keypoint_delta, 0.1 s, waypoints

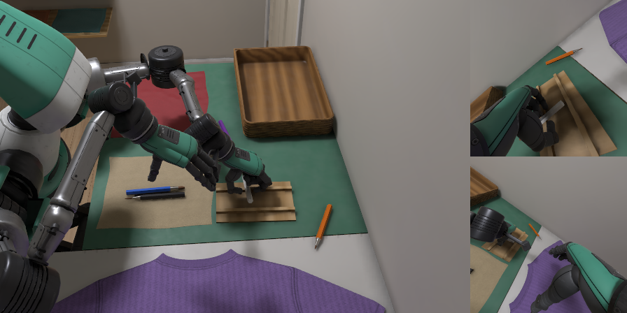R -106 702 708, 0 100 0, 100 0 -2, 96, tips 15 -12 123, 21 106 124, 4 106 125, -13 107 122, -28 104 102. L 28 921 870, -1 100 -1, -100 -1 -10, 14, tips 17 -27 107, 17 -67 108, 7 -43 74, -10 -41 66, -21 -39 60. Base. Camera 937, 0 68 74, 100 0 0

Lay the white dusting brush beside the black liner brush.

R500500500 L501500500506500500490500499t500495500i501507500m500500500r500500500l500500500
